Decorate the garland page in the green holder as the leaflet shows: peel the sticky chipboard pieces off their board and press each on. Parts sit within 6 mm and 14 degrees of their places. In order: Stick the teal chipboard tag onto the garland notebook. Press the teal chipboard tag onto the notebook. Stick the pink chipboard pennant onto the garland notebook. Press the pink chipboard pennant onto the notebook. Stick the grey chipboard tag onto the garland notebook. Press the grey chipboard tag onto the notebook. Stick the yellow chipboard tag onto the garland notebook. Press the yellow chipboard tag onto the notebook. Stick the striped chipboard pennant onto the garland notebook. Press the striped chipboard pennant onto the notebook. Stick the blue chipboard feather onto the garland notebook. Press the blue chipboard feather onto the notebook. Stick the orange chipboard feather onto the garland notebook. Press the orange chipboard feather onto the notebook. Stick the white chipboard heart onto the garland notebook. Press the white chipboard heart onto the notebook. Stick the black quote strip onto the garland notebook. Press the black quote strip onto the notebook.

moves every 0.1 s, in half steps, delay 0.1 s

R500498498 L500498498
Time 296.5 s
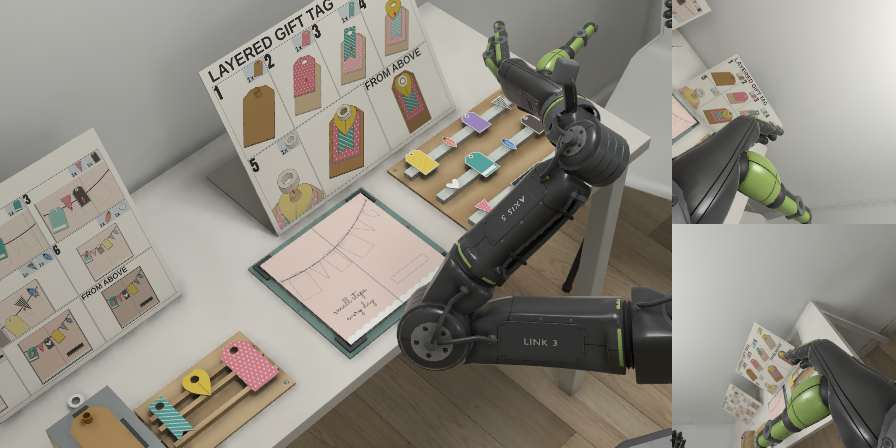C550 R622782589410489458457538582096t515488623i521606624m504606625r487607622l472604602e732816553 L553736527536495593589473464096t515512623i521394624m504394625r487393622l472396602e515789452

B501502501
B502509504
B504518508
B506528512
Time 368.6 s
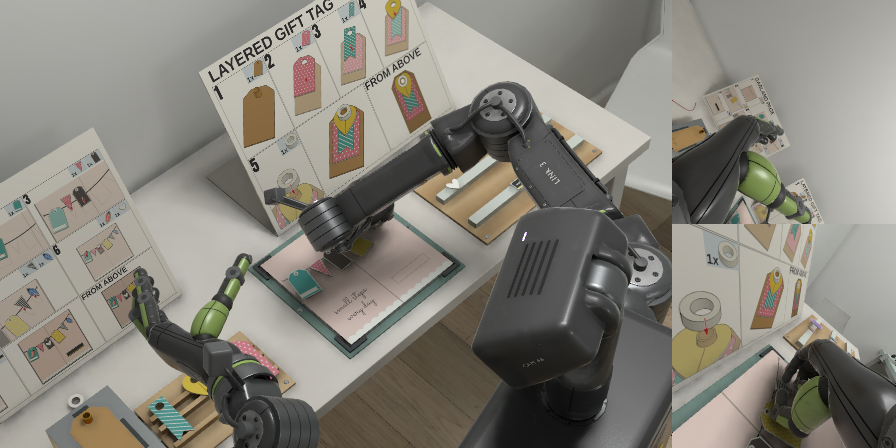C550 R490848545505597523548478585001t518533606i519556608m506543575r490540566l479539559e544777529 L448736434504495600596473495096t515512623i521394624m504394625r487393622l472396602e437789351

Rt500502499i500498498m500500499
Rt501510496i502492494m500500497r500500498l500501498
R502500498t502518491i503486489r500500497l501500497
Rt502521488i502483488m500500497l501500497
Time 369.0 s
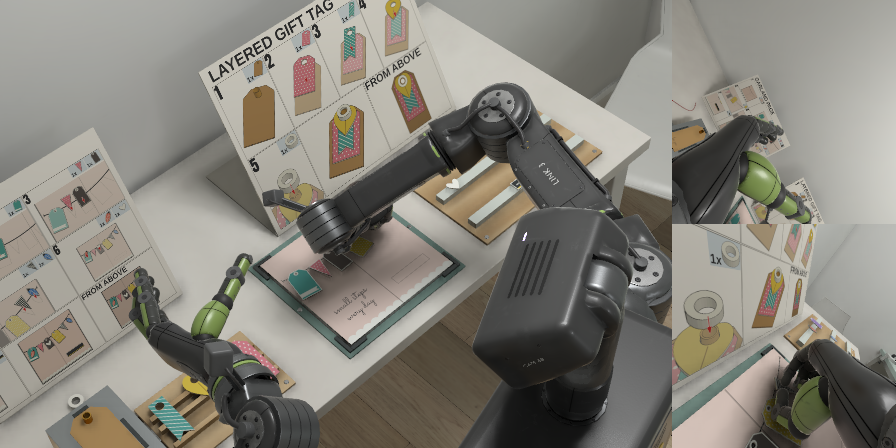C550 R490848544505597522548478585000t518535605i521551606m507543573r490540566l478539559e543777528 L448736434504495600596473495096t515512623i521394624m504394625r487393622l472396602e437789351

R502498500500502500500t503520488i501486491m500500497r500500497l501501497
R504498500500508500500i503484488m500500497r500500497l501500498
R504498500500514500500t504520487i504483487m500500497r500500497l500500498
R504498502500518500500t504521486i504482486m500500497r500500497l500500498
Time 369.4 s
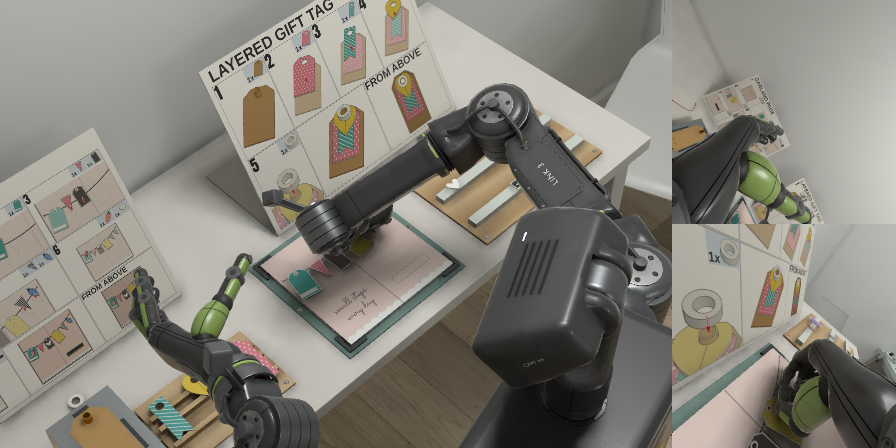C550 R490848544506597522550478584000t517540605i520549606m507543569r490540562l479540555e543777528 L448736434504495600596473495096t515512623i521394624m504394625r487393622l472396602e437789351

R502496502500516500500m500500497l500500498e487494493
Rm500500497r500501497l500501498
Rt504520487i504484487m500500497
Rt504519487m500501498l500501499
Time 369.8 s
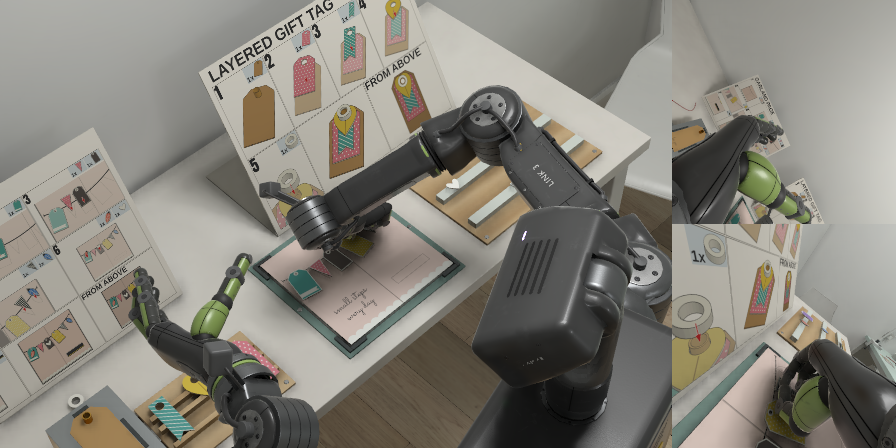C550 R490848544508597522558478578000t517540606i520549607m507543566r491540558l479540553e540777527 L448736434504495600596473495096t515512623i521394624m504394625r487393622l472396602e437789351

Rt503516489i503486489m500501497r499501498l500501498
Rt503512492i503490492r499501497
Rt502508495i502494495m500501497l500501498
Rt501503497i501498497m500501497r500501498l500501498
Rt501500499i501501500r500501498
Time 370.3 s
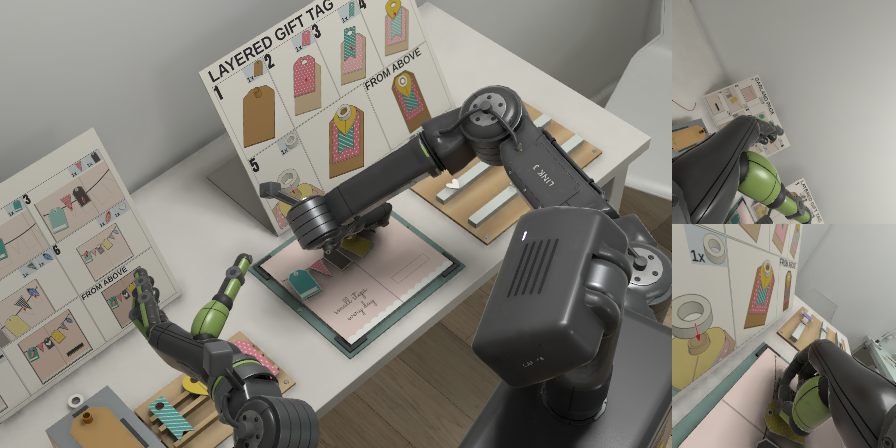C550 R490848544508597522558478578000t517540606i519550607m507545562r490542555l478542550e540777527 L448736434504495600596473495096t515512623i521394624m504394625r487393622l472396602e437789351

R506496499494496505500t501497500i500504501m500499501r500500501l500499501
R510494499489492509500t500491502i499512502m500500507r500498506l501498505
R512494499483488512500t500488500i498516501m499498514r500498509l501497506
R514496499479486514500t500488501i498514500l501498509
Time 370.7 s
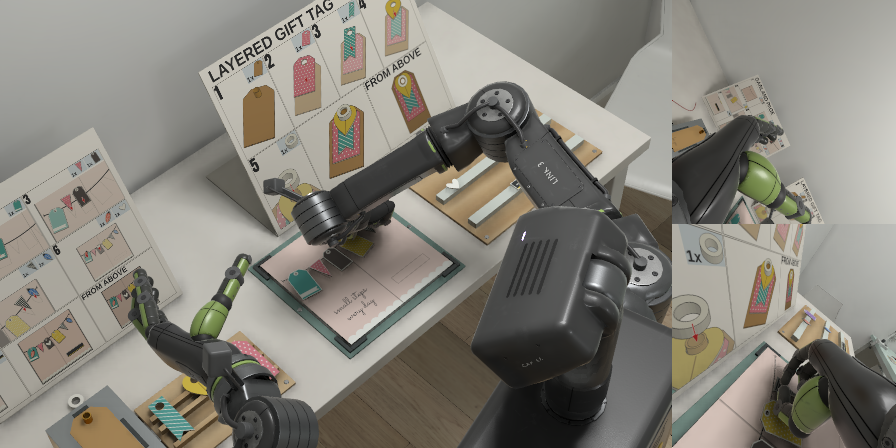C550 R491848544504598518557483581000t517537606i520555608m507545562r490541556l478541551e544776529 L448736434504495600596473495096t515512623i521394624m504394625r487393622l472396602e437789351

R516498499477486514500t500494500i498507500
R516500499477486514500i499502500r500500502
R512500499479486512500r500500502
R510502499483488508500i500499500r500500502
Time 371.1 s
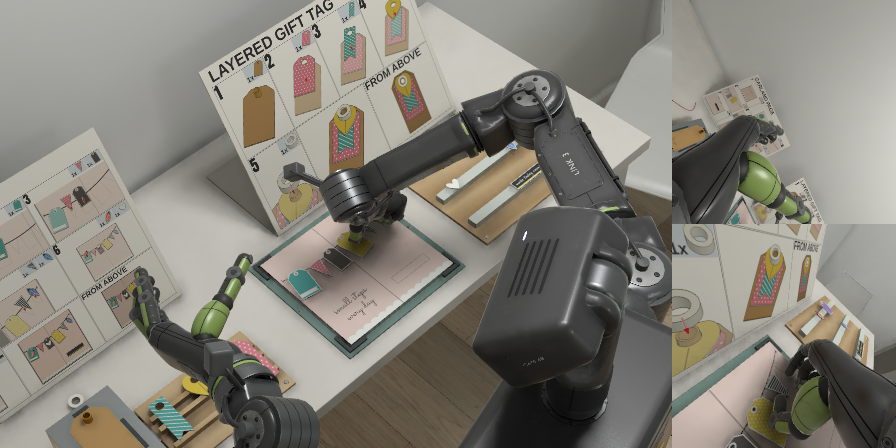C550 R494848543492600501549503587015t517526606i517568608m506543574r490540563l479539559e556775533 L448736434504495600596473495096t515512623i521394624m504394625r487393622l472396602e437789350

R508502499490494505500t500501500r500500502
R504500498496498502500
Ri500499500
hold
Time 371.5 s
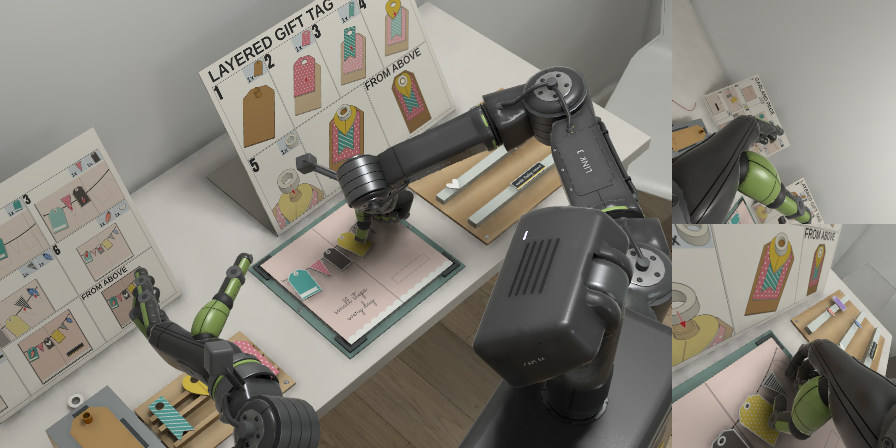C550 R495849543488599492543512589014t517526606i517568608m506543574r490540566l479539560e562775534 L448736434504495600596473495096t515512623i521394624m504394625r487393622l472396602e437789351

R502496500
R510496499506496497500
R518496496510490495500
R520498494514484495500
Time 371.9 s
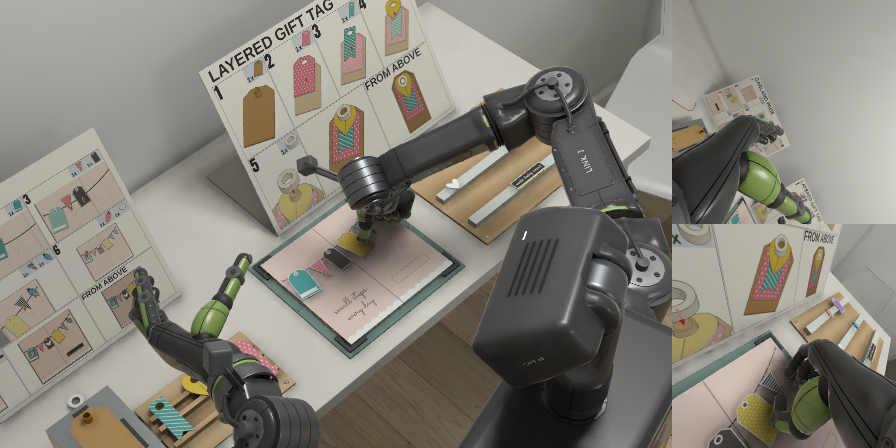C550 R496848543490599494541509591013t517527606i517567608m506543574r490540566l479539560e562775534 L448736434504495600596473495096t515512623i521394624m504394625r487393622l472396602e437789351

R518500494516482495500
R512502497512488495500
R506504499508494497500
R502504500
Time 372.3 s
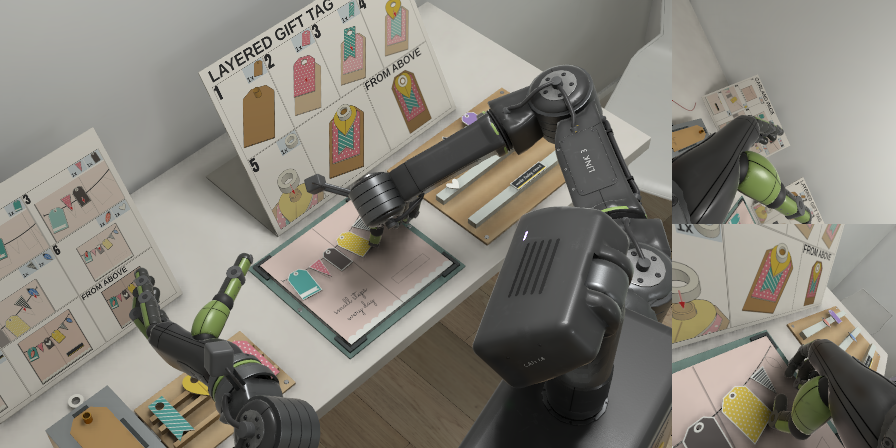C550 R499849543494600503532499595013t517527606i517567608m506543574r490540566l479539560e564775534 L449736434504495600596473495096t515512623i521394624m504394625r487393622l472396602e437789351

R500502502
R500500504
R501498506
R501498508
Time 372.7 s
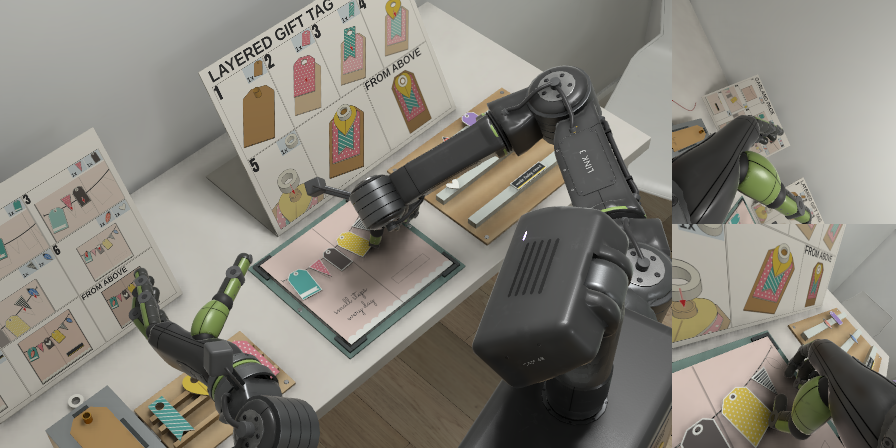C550 R499850544494600504531498595013t517527606i517567608m506543574r490540566l479539560e564775534 L448736434504495600596473495096t515512623i521394624m504394625r487393622l472396602e437789351

R501498508
R501498506
R502498504
R502498502t500501500
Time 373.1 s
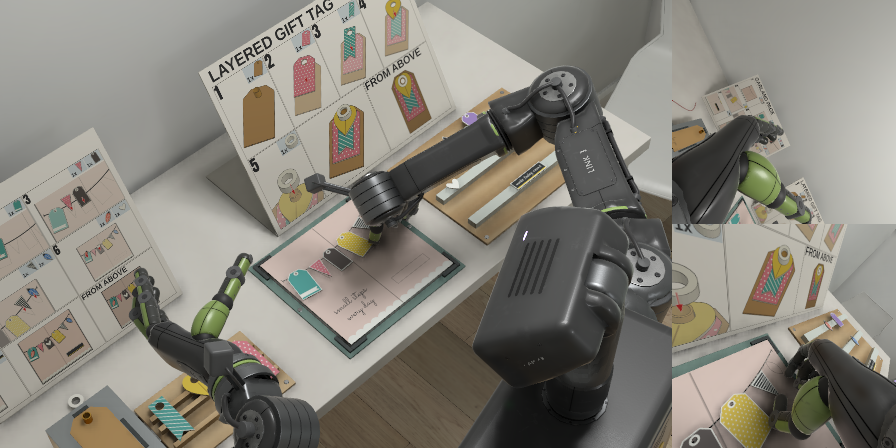C550 R499850545494600504531499595013t517527606i517567608m506543574r490540566l479539560e564775534 L448736434504495600596473495096t515512623i521394624m504394625r487393622l472396602e437789351

hold
hold
hold
hold
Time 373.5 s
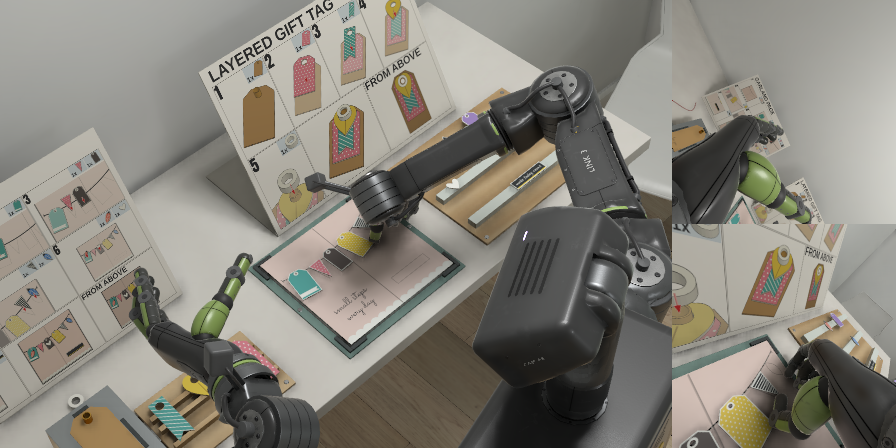C550 R499850546494600504531499595012t517528606i517567608m506543574r490540566l479539560e564775534 L448736434504495600596473495096t515512623i521394624m504394625r487393622l472396602e437789351

hold
R500498498
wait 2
R501496494t500499500
R501492492
R497484492498502500500
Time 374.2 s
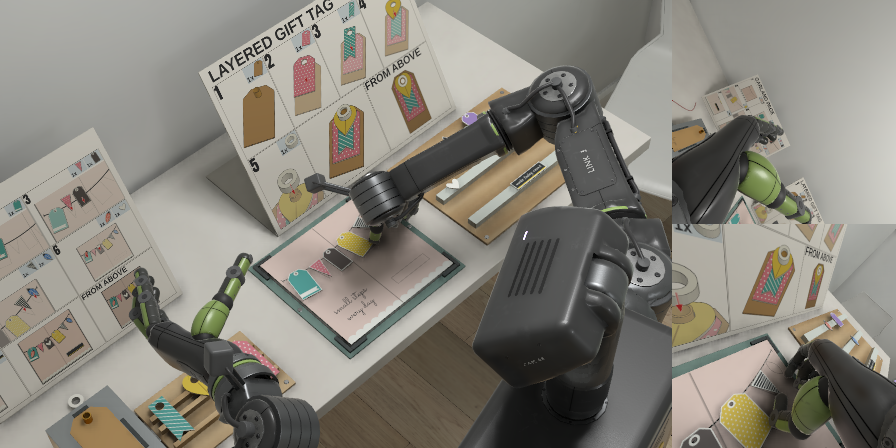C550 R499850545494600503531499595013t517527606i517567608m506543574r490540566l479539560e564775534 L448736434504495600596473495096t515512623i521394624m504394625r487393622l472396602e437789351

R489478493494504503500
R477482488488510505500
R468490483484514505500
R466498481482514506500
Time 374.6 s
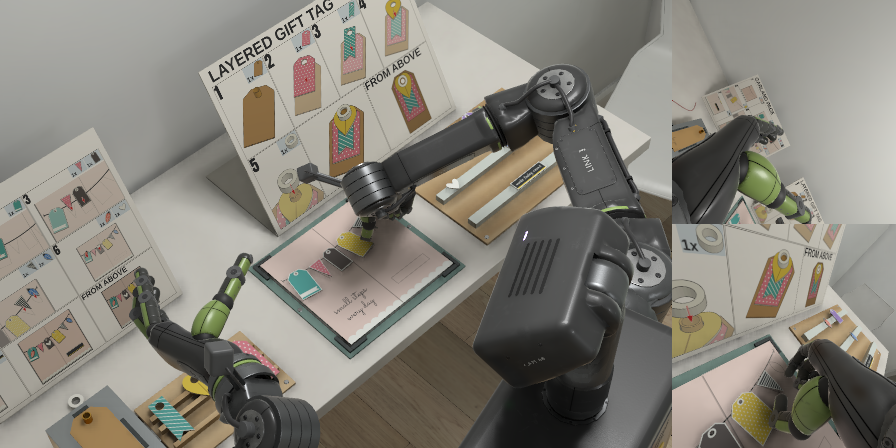C550 R495846543491600498536505593013t517527606i517567608m506543574r490540566l479539560e563774534 L449736434504495600596473495096t515512623i521394624m504394625r487393622l472396602e437789351

R470506483485514507500
R483514490490508505500
R496520496
R500512498
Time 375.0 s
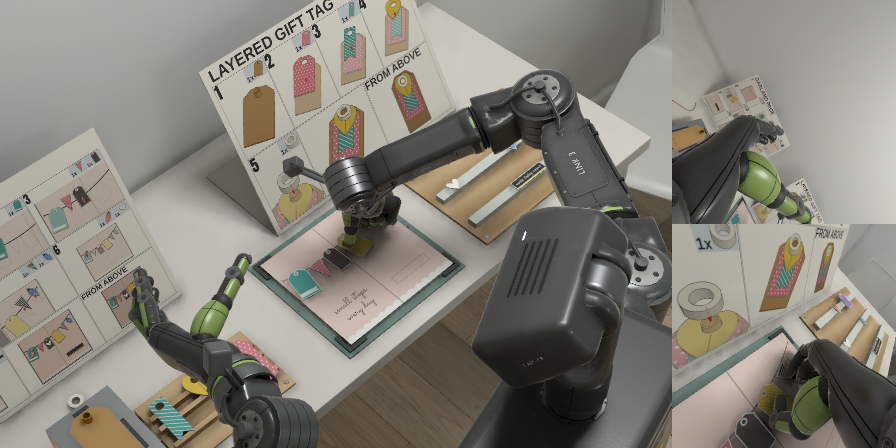C550 R490848540487599489543515589013t517527606i517566607m506543574r490540566l479539560e558775533 L448736434504495600596473495096t515512623i521394624m504394625r487393622l472396602e437789351

R500510496498500500500
hold
hold
R508492503
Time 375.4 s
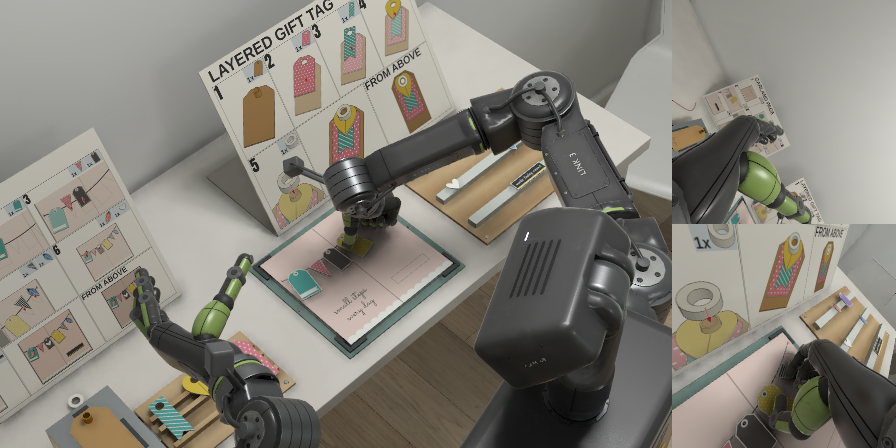C550 R490849540487599490544515589013t517527606i518566606m506543574r490540566l479539560e557776533 L449736434504495600596473495096t515512623i521394624m504394625r487393622l472396602e437789351

R519474510i499502503
R538458525502502502500
R558456537505506506500i500500499
R573470547509512509500i500499499e579488507
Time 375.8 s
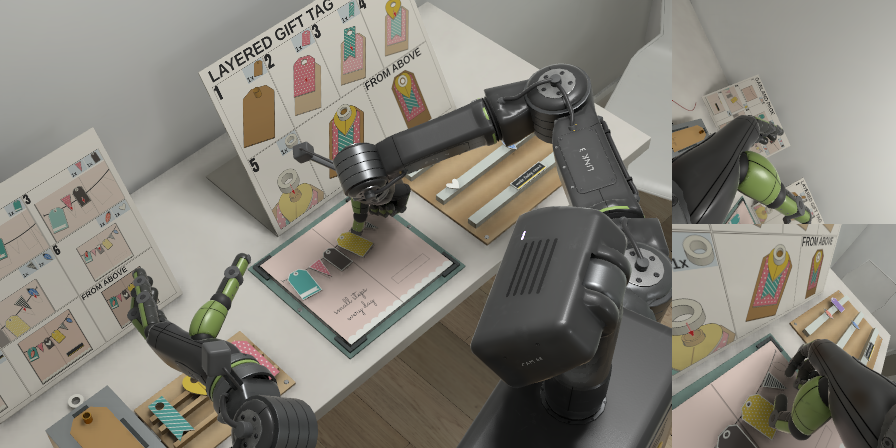C550 R495843544486599490544515588014t517527606i517568609m506543574r490540566l479539560e563774534 L448736434504495600596473495096t515512623i521394624m504394625r487393622l472396602e437789350

R579486555513516511500
R582496557515518511500
R582498557515520511500
R581498555515520513500
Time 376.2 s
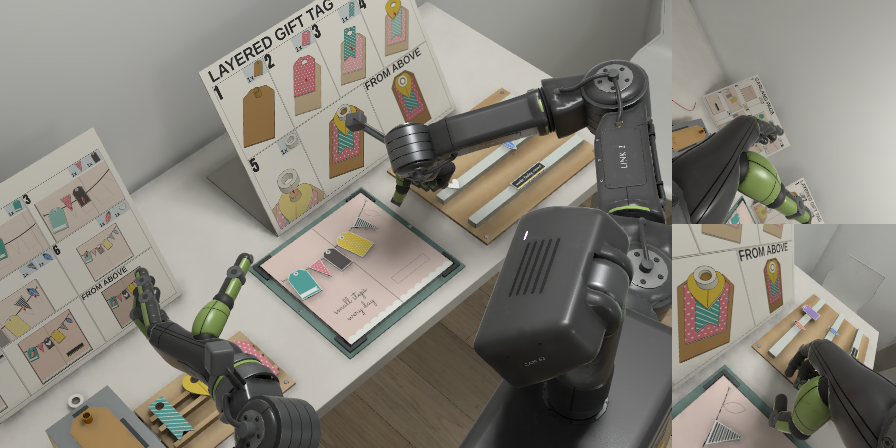C550 R512840556478597502554510584013t517527606i517567608m506543574r490540566l479539560e582774534 L449736434504495600596473495096t515512623i521394624m504394625r487393622l472396602e437789350

R581498555517518512500
R582498557519518510500
R581500555517518508500
R581500555517518508500
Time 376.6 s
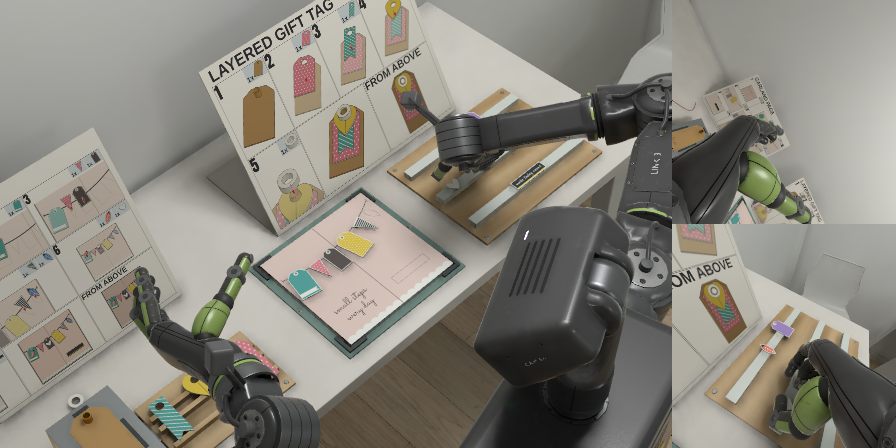C550 R530840570471594518565505576013t517527606i517567608m506543574r490540566l479539560e599777531 L449736434504495600596473495096t515512623i521394624m504394625r487393622l472396602e437789350

R579500555517518508500
R571504550515514507500
R562510542510508503500
R549512534
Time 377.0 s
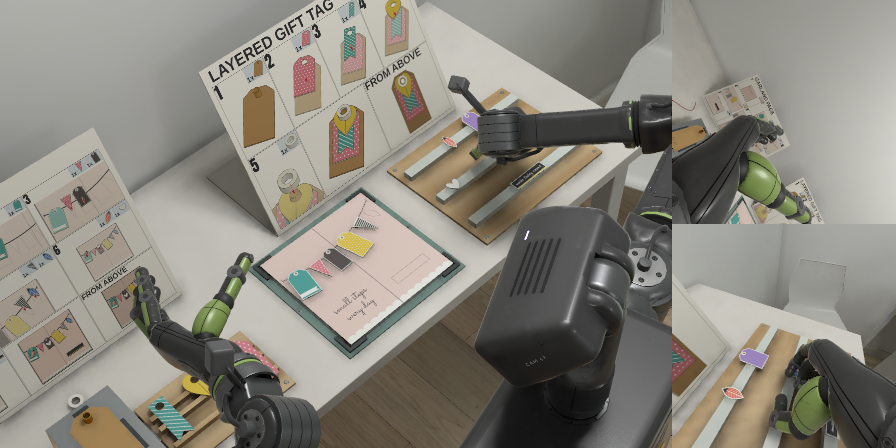C550 R547841582469590532573501569013t517527606i517567608m506543574r490540566l479539560e612779525 L449736434504495600596473495096t515512623i521394624m504394625r487393622l472396602e437789350

R538512525502502500500
R521506512
hold
hold
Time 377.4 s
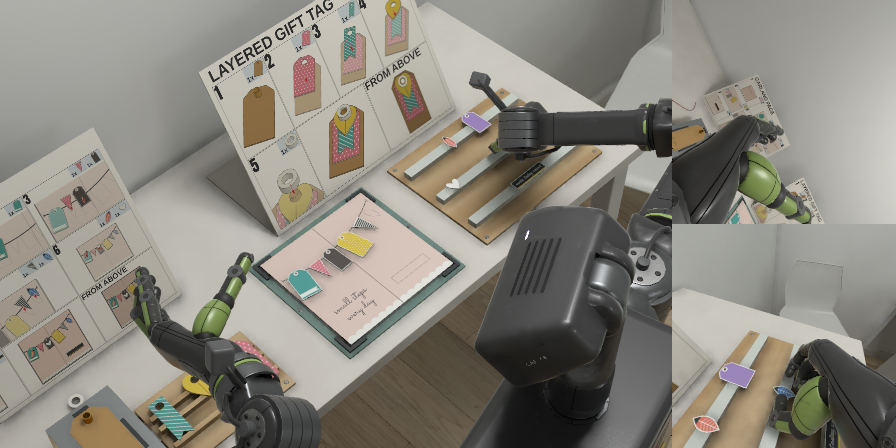C550 R554844587469589533573500568013t517527606i517567608m506543574r490540566l479539560e617780523 L449736434504495600596473495096t515512623i521394624m504394625r487393622l472396602e437789351

hold
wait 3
R498498498
hold
hold
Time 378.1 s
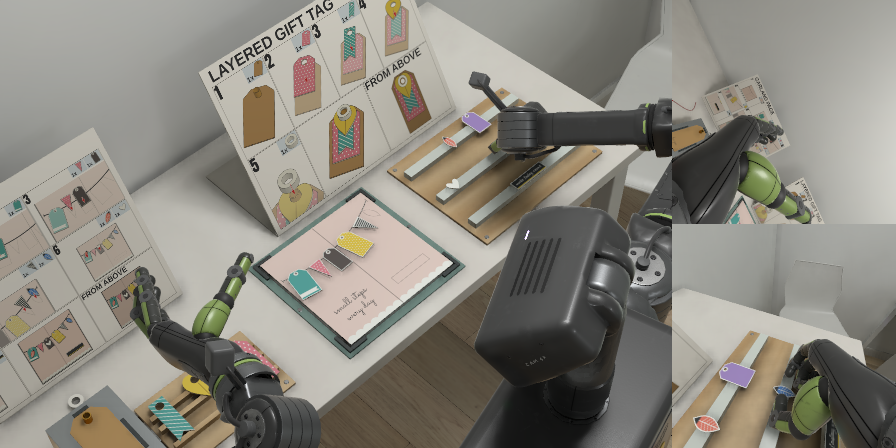C550 R554844586469589534573500568013t517527606i517567608m506543574r490540566l479539560e616780523 L449736434504495600596473495096t515512623i521394624m504394625r487393622l472396602e437789351

R500496498
hold
R500502498500498500500
R502512498500496500500
R504518498500496500500
R502518498
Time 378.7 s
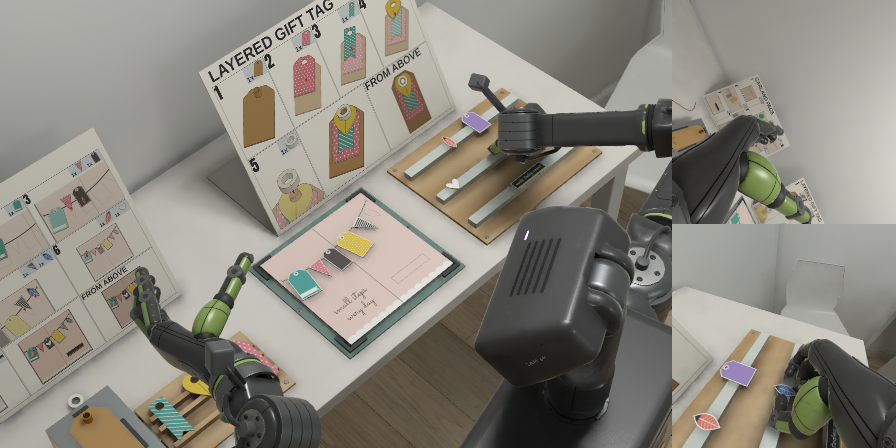C550 R554845586469589533572500569013t517527606i517567608m506543574r490540566l479539560e617780523 L449736434504495600596473495096t515512623i521394624m504394625r487393622l472396602e437789351

R500512498
R500504498
hold
hold
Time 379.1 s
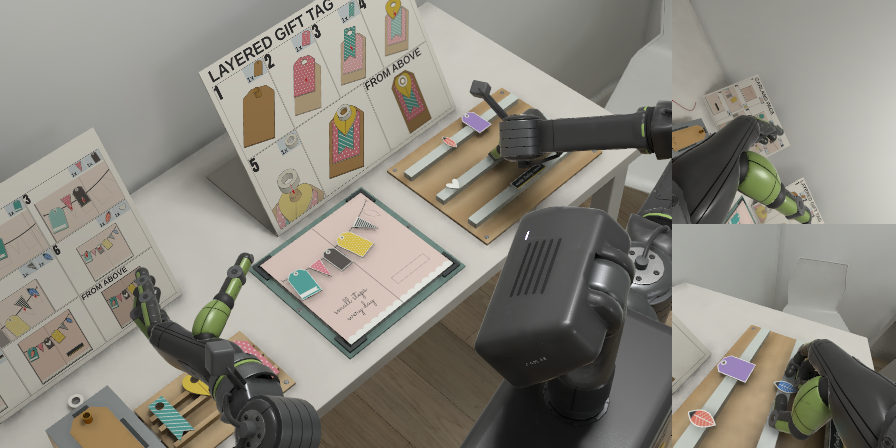C550 R554848586468589533572500570013t517527606i517567607m506543574r490540566l479539560e616780523 L449736434504495600596473495096t515512623i521394624m504394625r487393622l472396602e437789351

R500500498
Rt500500501
R500498498
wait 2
Rt500505500i501495500
hold
Ri501495500
Ri500495500
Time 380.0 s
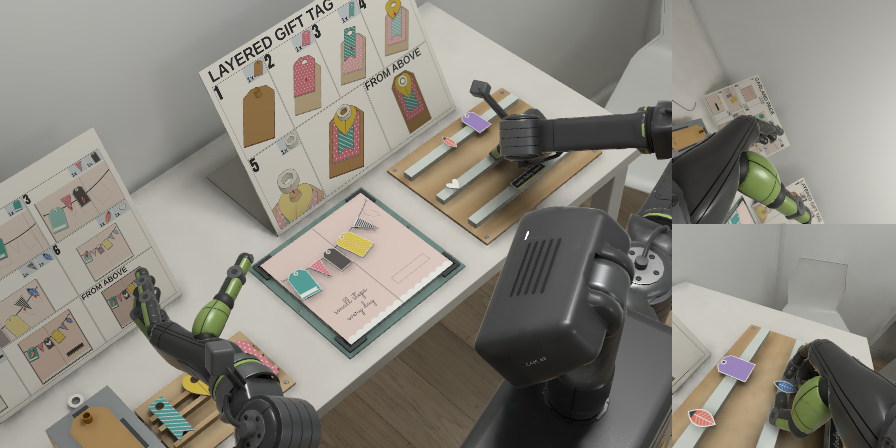C550 R554848586468589533572500570008t518530607i518564608m506543574r490540566l479539560e616780523 L449736434504495600596473495096t515512623i521394624m504394625r487393622l472396602e437789350

Ri500495500
Rt500502500i500495500
Rt500503500i500499500
Rt500503500
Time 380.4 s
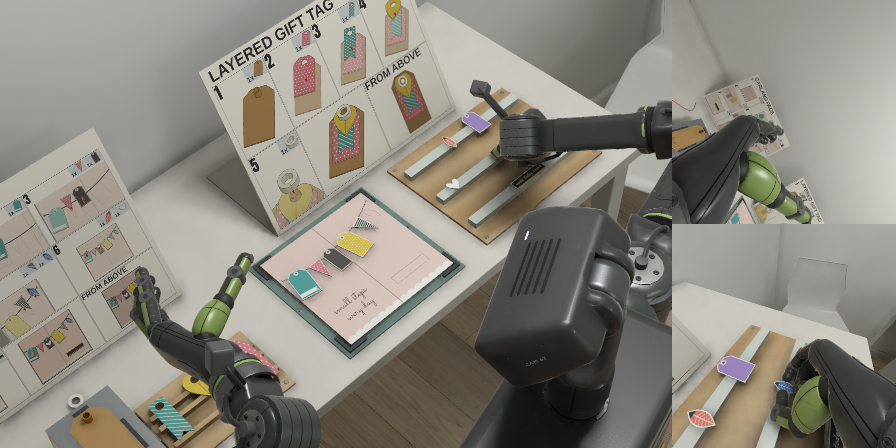C550 R554848586469589533572500569003t518533606i518559608m506543574r490540566l479539560e616780523 L449736434504495600596473495096t515512623i521394624m504394625r487393622l472396602e437789351

Rt500499500i500499500
Rt500500499i501497499m500501499r500500499l500500499
Rm500500498r500500498l500500498
Rt500501499m501500497r500500497l500500497
Ri500497499
Rm500500498r500501498l501501498
hold
Rm500500499r500501499l500501499
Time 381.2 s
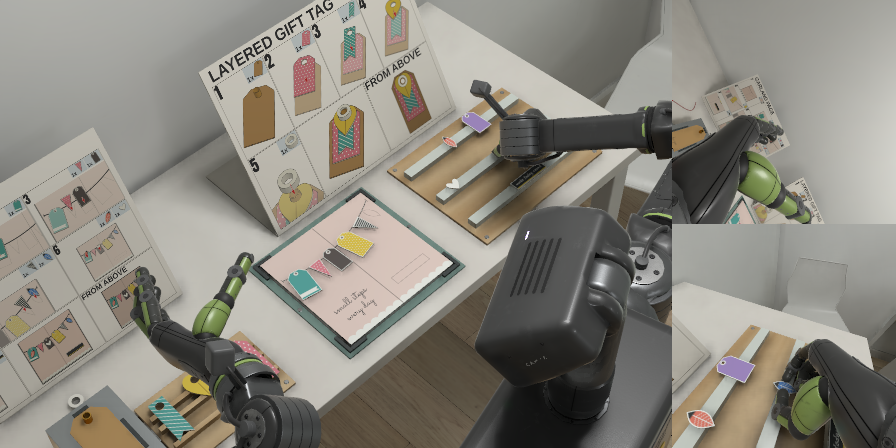C550 R554848586469589533572500569002t518534606i518559608m506543570r490541562l479540556e616780523 L449736434504495600596473495096t515512623i521394624m504394625r487393622l472396602e437789351

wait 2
R498494498
R498488498
R500484498
R495478494
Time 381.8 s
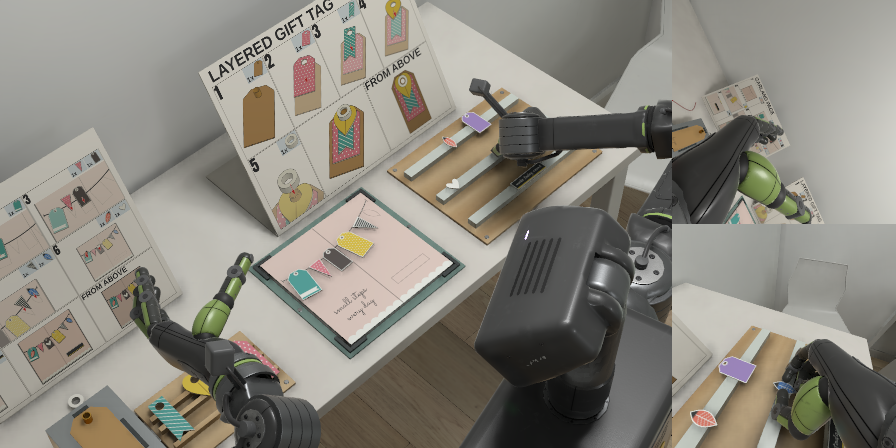C550 R554847586468589532572500570002t518534606i518558608m507543569r490541562l478540556e616780523 L449736434504495600596473495096t515512623i521394624m504394625r487393622l472396602e437789350

R485472489
R466472479500496500500
R445478467500488500500
R428486457500482500500
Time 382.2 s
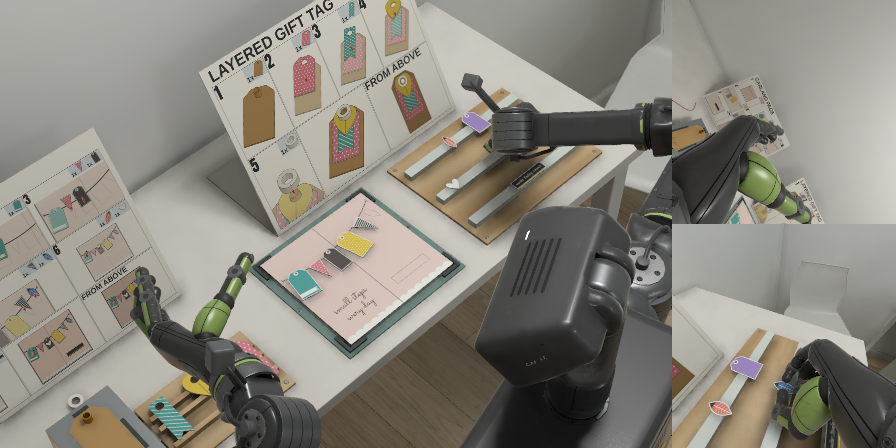C550 R548842583468589532570500571002t518534606i518558608m507543569r490541562l478540556e616780523 L449736434504495600596473495096t515512623i521394624m504394625r487393622l472396602e437789350

R419494451500480500500
R415500448500478500500
R413500448500478500500e446490523 Le500498500
R415500448500478500500e442486522
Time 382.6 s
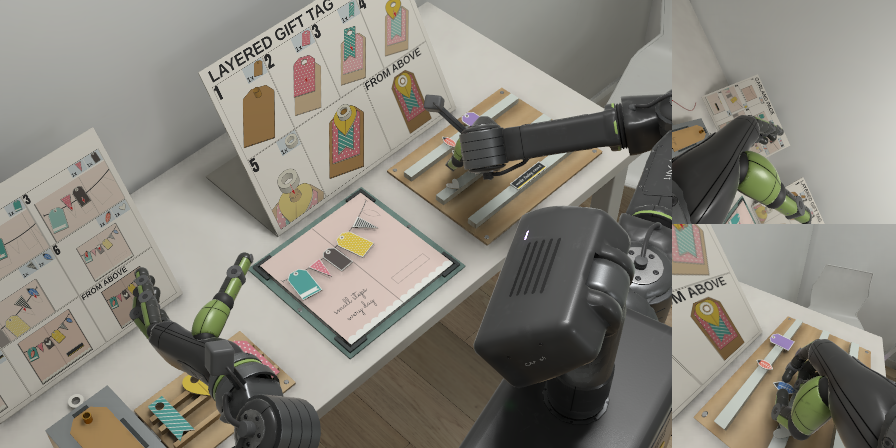C550 R530841573463589526558500581002t518534606i518558608m507543569r490541562l478540556e607779528 L449736434504495600596473495096t515512623i521394624m504394625r487393622l472396602e437789350

R415498448500476500500
R417500448500476500500
R417500450500478502500
R421504453500482502500
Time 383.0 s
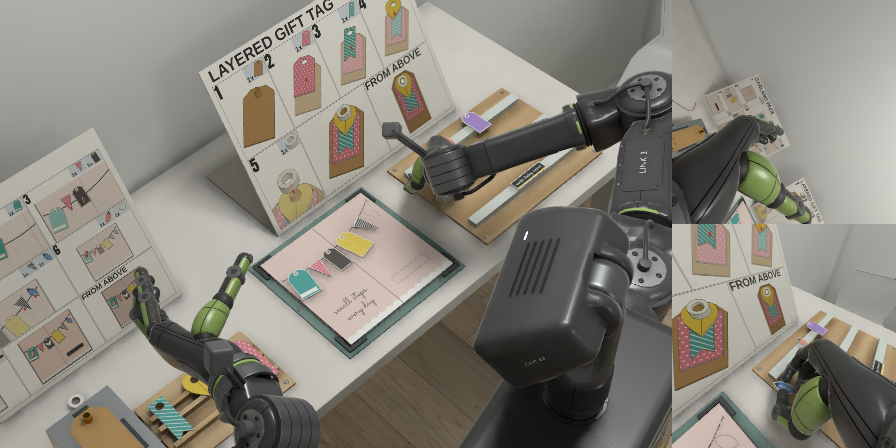C550 R511842562459589519543500590002t518534606i518558608m507543569r490541562l478540556e594777532 L448736434504495600596473495096t515512623i521394624m504394625r487393622l472396602e437789350

R430510458500486500500
R444514465500492500500
R459514474e450498503
R476510482
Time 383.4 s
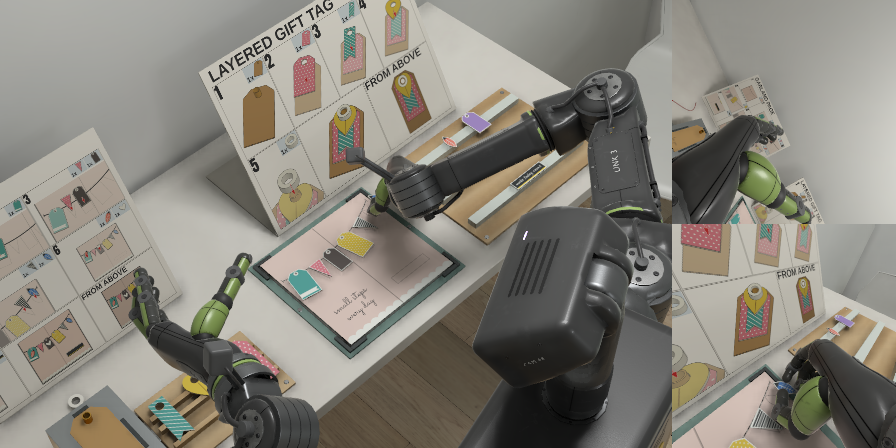C550 R496845553457589516535500594002t518534606i518558608m507543569r490541562l478540556e580778535 L448736434504495600596473495096t515512623i521394624m504394625r487393622l472396602e437789350

R491504491
hold
hold
hold
hold
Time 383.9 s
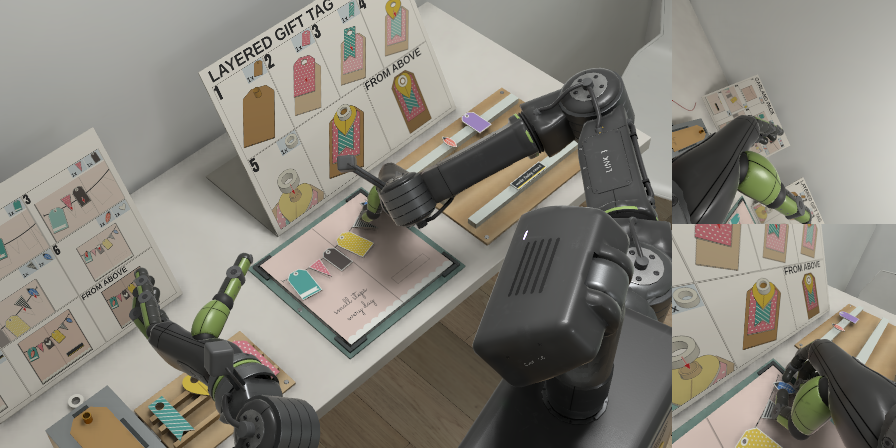C550 R494846552457589516535500594002t518534606i518558608m507543569r490541562l478540556e576777535 L448736434504495600596473495096t515512623i521394624m504394625r487393622l472396602e437789350

R502496500
hold
R502498500
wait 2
R502504500496492500500
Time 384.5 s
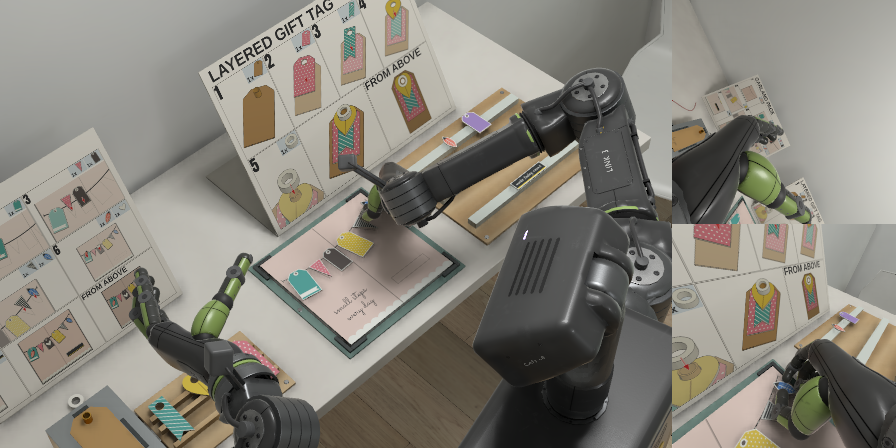C550 R494846552457589516535500594002t518534606i518558608m507543569r490541562l478540556e576777535 L448736434504495600596473495096t515512623i521394624m504394625r487393622l472396602e437789350

R504512502492484503500
R504514502492488503500
R502512500496494502500
R500506500
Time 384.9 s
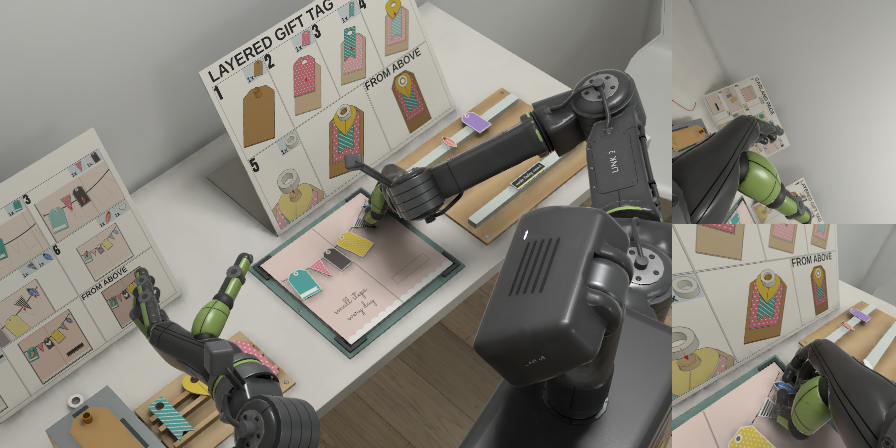C550 R494849552455589508528505596002t518534606i518558608m507543569r490541562l478540556e579778535 L449736434504495600596473495096t515512623i521394624m504394625r487393622l472396602e437789350

hold
R502498498
hold
hold
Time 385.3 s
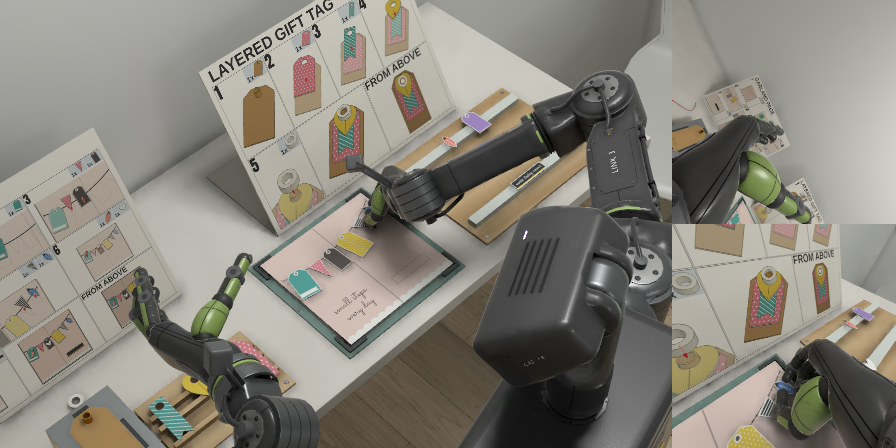C550 R494850553455589508527505596002t518534606i518558608m507543569r490541562l478540556e580778535 L448736434504495600596473495096t515512623i521394624m504394625r487393622l472396602e437789350

hold
Ri500499500
Rt499500500i500499500
Rt500498500i500502500
Rt500495500i500505499
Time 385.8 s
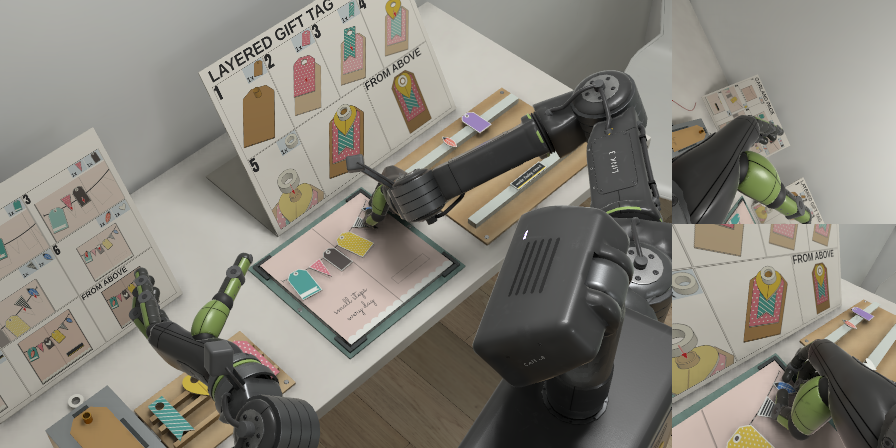C550 R495850553455589508527505596002t517533606i518558608m507543569r490541562l478540556e580778535 L448736434504495600596473495096t515512623i521394624m504394625r487393622l472396602e437789350

Rt500495501i499507500m500500501r500500501l500500501
Rt500497500i499505500m500500503r500500502l500500502
Rm500500504r500499503l500499503
Rr500500502
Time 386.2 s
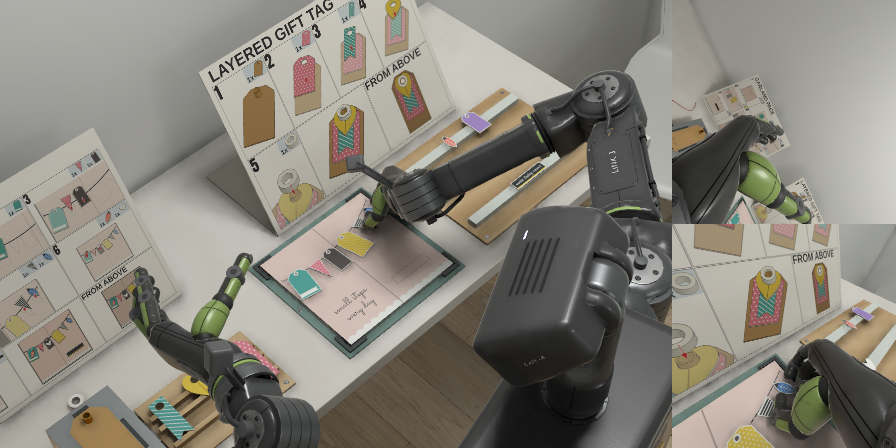C550 R495850553455589508527505596010t517528607i518565608m507543571r490541563l478540557e580778535 L448736434504495600596473495096t515512623i521394624m504394625r487393622l472396602e437789350

Rr500500502
R500496498m500500501l501500501
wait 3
R499484494498502498500
R499476490492504497500
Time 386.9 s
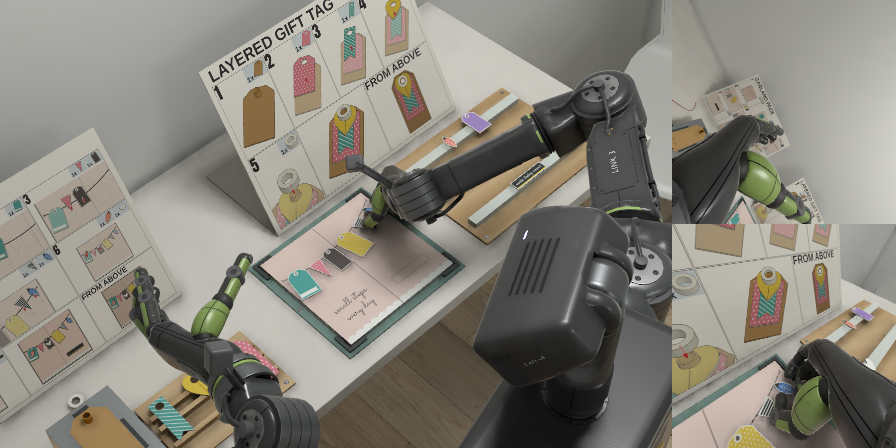C550 R494849552455589508527505596011t517528606i517565608m507543574r490541566l479539559e580778535 L448736434504495600596473495096t515512623i521394624m504394625r487393622l472396602e437789350

R494484480485508493500
R494500474481512492500
R494512480487508493500
R497518490494502497500
